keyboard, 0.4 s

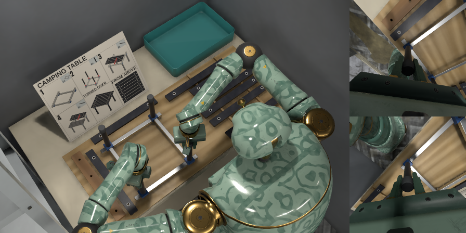R 13 1386 680, 0 100 1, -100 0 -10, 25. L -165 1388 545, 0 100 -1, 24 1 97, 25. Base. Camera 1557, -3 86 50, 100 3 0

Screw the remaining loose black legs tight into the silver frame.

R> d1 e47 x10 L> e47 x10
